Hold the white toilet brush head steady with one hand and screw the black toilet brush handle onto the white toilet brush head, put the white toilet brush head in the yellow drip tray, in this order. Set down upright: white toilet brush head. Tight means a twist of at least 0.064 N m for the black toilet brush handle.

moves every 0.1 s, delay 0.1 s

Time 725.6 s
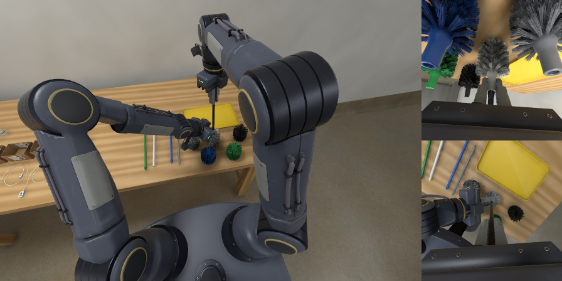C556 R501604363501600500568500574009e521535288 L502651364552572546433500574015e431552300

hold
hold
hold
hold
R500499499501497500500
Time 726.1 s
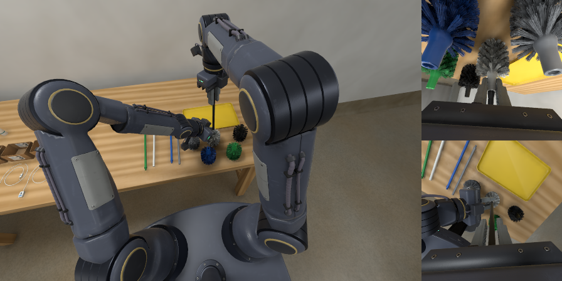C556 R500604363500600500567500574019e521535288 L502651364552572546433500574015e431552300

R500500499501477500500
R500500498500456500500
R501499499500443500500
R501499499500442500500
R500499499500441500500
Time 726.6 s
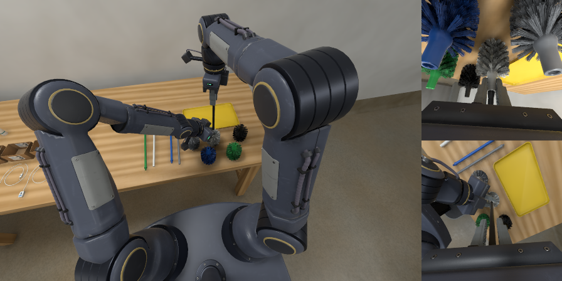C556 R500604363500600500512500599019e526534289 L502651364552572546433500574015e431552300

R500499499500440500500
R500499499500441500500
R500499499500441500500
R500500498500441500500
R500499499500441500500
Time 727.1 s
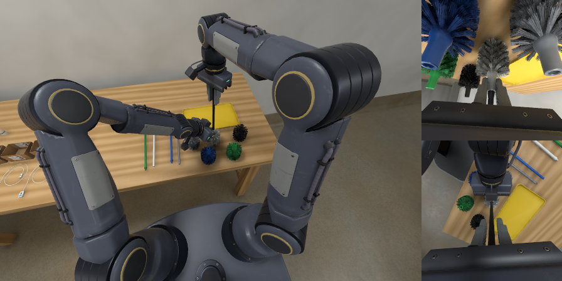C556 R500604363500600500420500560019e534534293 L502651364552572546433500574015e431552300

R500499499500440500500
R500499499500441500500
R500500498500441500500
R501500499500442500500
R500499499500441500500
